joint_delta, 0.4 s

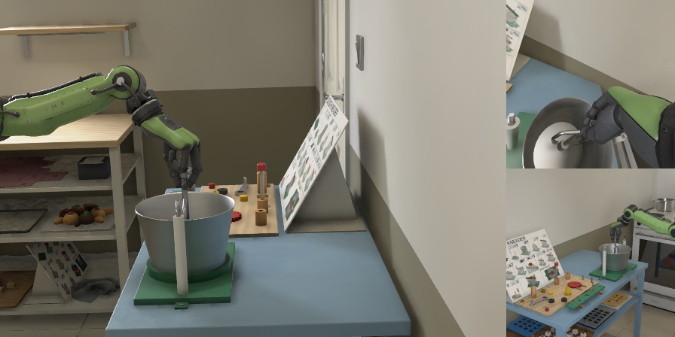R joints 42 19 64 -74 24, 680 -374 197, 1 0 -100, 84 -54 0, 3, tips 15 38 124, 23 56 125, 6 55 125, -10 43 56. Torso joints 806. Base. Camera 604 -1806 571, 15 96 -24, 99 -16 -3

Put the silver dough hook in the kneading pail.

R495499492513498497t501510497i499494498m500496498r500500500 B500500500
